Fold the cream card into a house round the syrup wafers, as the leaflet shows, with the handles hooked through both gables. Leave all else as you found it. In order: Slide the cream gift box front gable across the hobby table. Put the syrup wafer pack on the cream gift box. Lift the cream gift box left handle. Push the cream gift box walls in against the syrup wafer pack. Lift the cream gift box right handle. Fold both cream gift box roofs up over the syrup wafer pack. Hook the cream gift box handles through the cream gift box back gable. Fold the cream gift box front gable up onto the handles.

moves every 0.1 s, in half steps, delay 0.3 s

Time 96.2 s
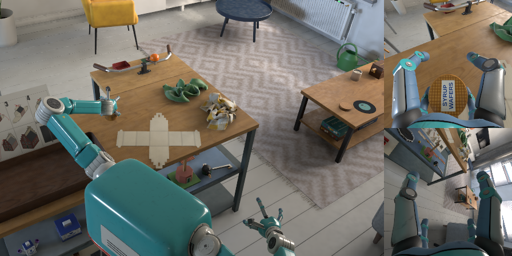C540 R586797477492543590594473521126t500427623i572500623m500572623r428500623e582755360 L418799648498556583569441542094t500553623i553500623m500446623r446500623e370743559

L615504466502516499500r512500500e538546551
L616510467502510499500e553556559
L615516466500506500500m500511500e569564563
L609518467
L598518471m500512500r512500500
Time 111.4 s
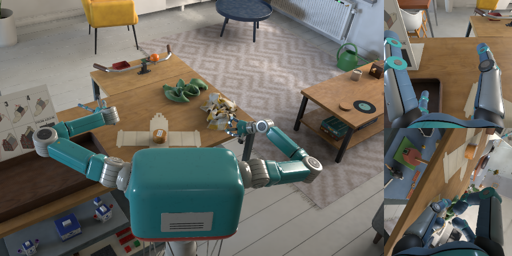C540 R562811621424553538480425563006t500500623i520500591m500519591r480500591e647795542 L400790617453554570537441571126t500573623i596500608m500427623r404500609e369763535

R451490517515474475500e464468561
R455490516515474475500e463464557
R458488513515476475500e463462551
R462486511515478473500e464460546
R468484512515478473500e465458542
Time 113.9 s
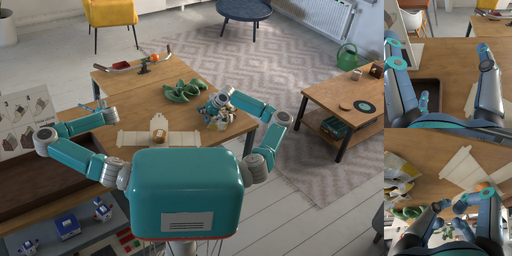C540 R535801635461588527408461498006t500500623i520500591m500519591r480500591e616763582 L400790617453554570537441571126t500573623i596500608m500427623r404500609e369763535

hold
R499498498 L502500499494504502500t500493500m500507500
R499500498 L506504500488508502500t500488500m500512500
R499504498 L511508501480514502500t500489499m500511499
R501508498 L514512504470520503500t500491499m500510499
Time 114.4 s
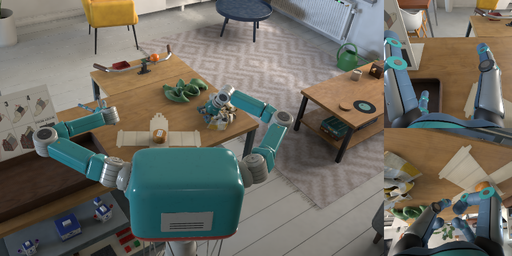C540 R535801635461588527408460498006t500500623i520500591m500519591r480500591e616763581 L400790617453555569538441572126t500572623i596500608m500428623r404500609e369763535

R501510498 L516516506465526502500t500494500m500511500
R499510498 L518518505465528502500t500495500m500512500
R499508498502500499500 L518516505465530502500t500495500m500512500
R499508498 L519516507465530500500t500494500m500512498
R502508499 L517518507466532500500t500492500m500512494
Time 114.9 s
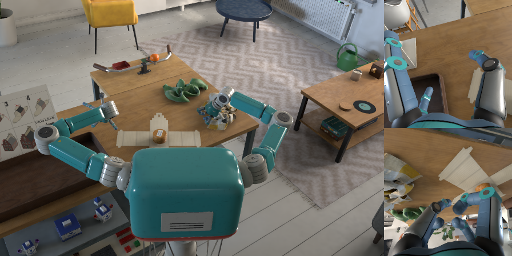C540 R535804635461588527408461498006t500500623i520500591m500519591r480500591e616764581 L404795618465572560554463576094t500556623i596500608m500448623r404500609e370762538

R499508498 L517518507468534497500t500492500m500512490
R499508498 L516518506470534497500t500492499m500511490
R499510498 L516518506472534496500t500492497m500504495
R501510498e502500499 L519518507471536494500t500491493m500503497
R501508498 L517518507473536493500t500489491m500502499
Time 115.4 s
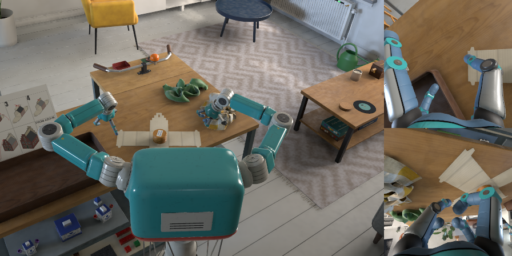C540 R535806635462588527408461497006t500500623i520500591m500519591r480500591e616765581 L409800620481588544574483565067t500546623i596500608m500466616r404500609e372762542

R500508500 L517518507474538491500t500490494m500503498
R499508498 L517518507476538489500t500496500i497500502m500507497r502500502
R499510498500502500500 L517518507478538488500t500502501i500500501m500501500r499500500
R501510498 L519518507480538487500t500500497m500499501
R501508498 L519518507481534487500t500498496
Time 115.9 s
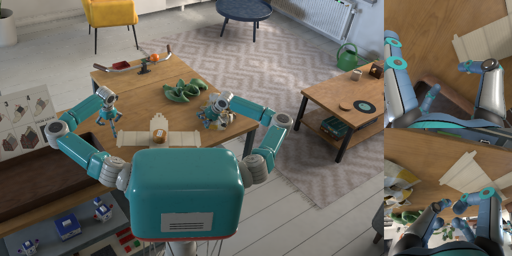C540 R535810635462588527408461497006t500500623i520500591m500519591r480500591e616766581 L415807622502598520593490536045t500530615i595500609m500472610r404500609e378766550

R500508500 L518520505486528489500t500498499i499500501m500503499r501500500
R500508500 L518520505491520492500t500501500i501500500m500499500r499500499
R499508498 L518520505494512495500t500499499r497500497
R501508498 L518518505r498500498
R501508498 L516516504r497500497
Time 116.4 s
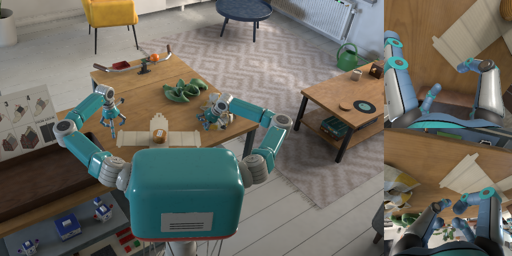C540 R535813635462588528408461498006t500500623i520500591m500519591r480500591e616768581 L420813624517599503598483510044t500530613i596500609m500473611r407500611e384770557

R499504498 L511510503
R499502498 L509506502
hold
hold
hold
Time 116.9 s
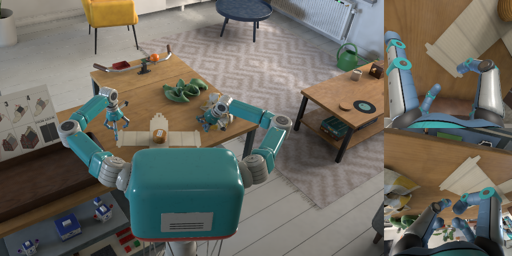C540 R535816635462588528408461498006t500500623i520500591m500519591r480500591e617769581 L424817626517598501598483508045t500529611i595500610m500471611r407500611e386772559

hold
hold
hold
hold
R501506498 L501504498
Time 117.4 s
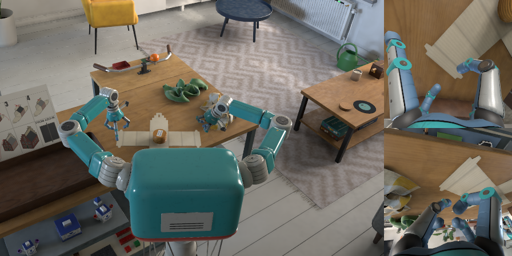C540 R535816635462588528408461498006t500500623i520500591m500519591r480500591e617769581 L424817626517598501598483508045t500529611i595500610m500471611r407500611e386773559

R501516496501500504500 L501514498
R502530493502500508500 L501528498500502500500
R503540491503500510500 L499538498
R503546491501498510500 L499544498
R502546493500498508500 L502542499500502500500
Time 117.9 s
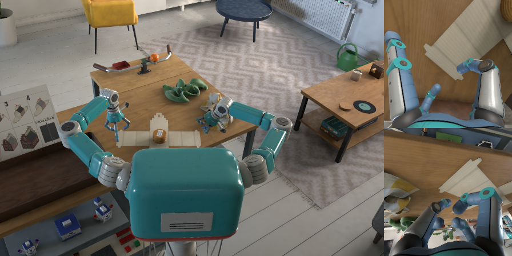C540 R535819634460587528409459498006t500500623i520500591m500519591r480500591e617771581 L424820626517598502598483508045t500529611i595500610m500471611r407500611e386773559

R503538495500500506500 L502536499
R501528496 L499526498
R499518496 L499518498
R499514498 L499514498
R502508499 L499508498
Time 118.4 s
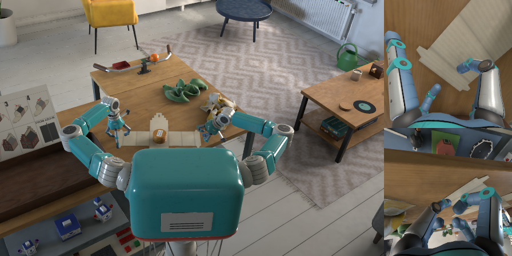C540 R536831633453584528412452497006t500500623i520500591m500519591r480500591e621780578 L424832626517599501598483507045t500529611i595500610m500471611r407500611e387779559

R501504498 L499504498
Lm500499501
hold
Lm500498502
hold
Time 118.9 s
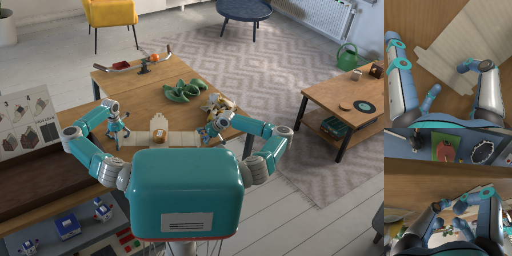C540 R536834632453584528412452497006t500500623i520500591m500519591r480500591e620781578 L424834626517599501598483507044t500529611i595500610m500472610r407500611e387780559

R500498500 Lm500497503
R500500500
R499502498
R499504498 Lm500496503
R499504498
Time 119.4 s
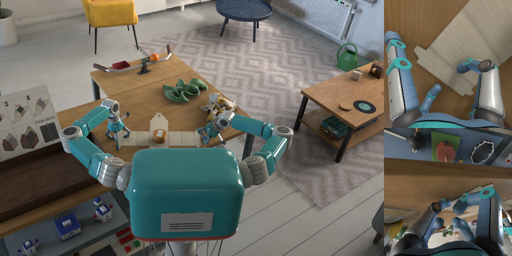C540 R536834633453584528412452497006t500500623i520500591m500519591r480500591e620781578 L424834626517599501598483507044t500529611i595500610m500472610r407500611e387780559

R500498500 L500498500500500500500
R499496498t500497501 Lm500496504
Rt500497502 Lm500496503
hold
L499500498
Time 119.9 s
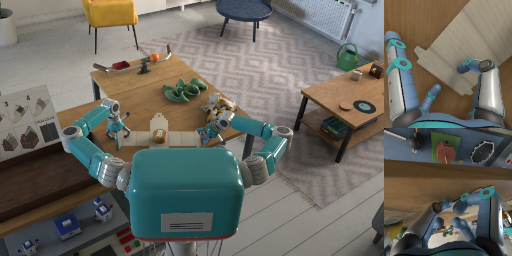C540 R536835632453584528412452497004t500501622i520500591m500519591r480500591e620782578 L424834626516599501598484507044t500529611i595500610m500472611r407500611e387780559

R500498500t500497502 Lm500496502
hold
R498498499 L501500498
R494498500 L506500498m500495502
R489498499t500496501 L510500499
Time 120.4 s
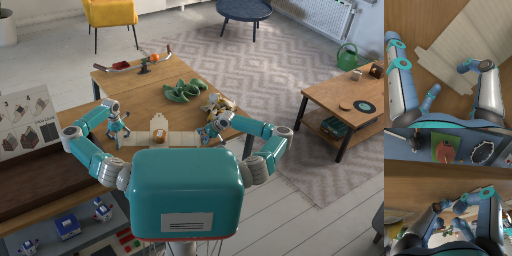C540 R536835632453584528412452497005t500501623i520500591m500519591r480500591e620782578 L424834626516599501598483507044t500529611i595500610m500471612r406500611e387780559

R485500498501500502500 L515500500499500498500
R487500500t500497501 L515502500
R489498499 L512502498m500500501
L508502500m500501501
Lm500502501
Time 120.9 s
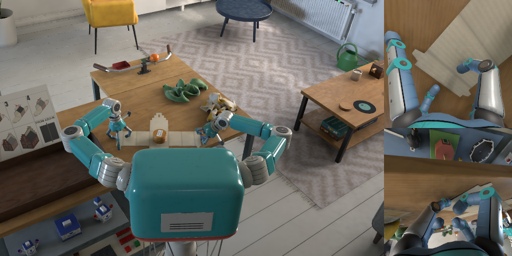C540 R533834632453583528413452497006t500500623i520500591m500519591r480500591e619782578 L426834626517599501598483507048t500529611i595500610m500468612r406500611e388780560

L504502499
Rt500499501 Lm500503501
Lm500504501
R498500501
R496500499t500499501 L506502498m500505500
